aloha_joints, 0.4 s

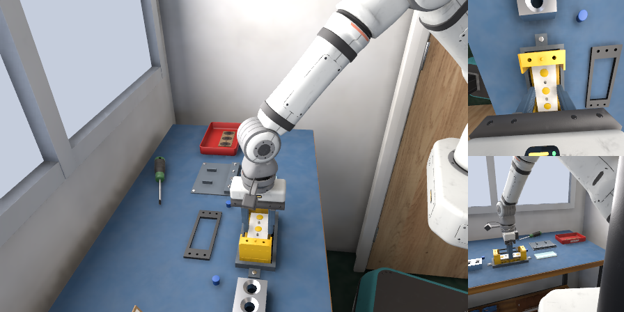R joints -38 44 96 0 40 -69, 514 348 839, 0 -1 -100, 96 29 -1, 43. Torso joints 493. Camera 318 852 1371, 38 -76 -54, -90 -43 -3
[-0.655, 0.776, 1.669, -0.004, 0.703, -1.202, 0.39, 0.493]

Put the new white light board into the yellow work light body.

[-0.655, 0.777, 1.668, -0.004, 0.703, -1.203, 0.51, 0.493]
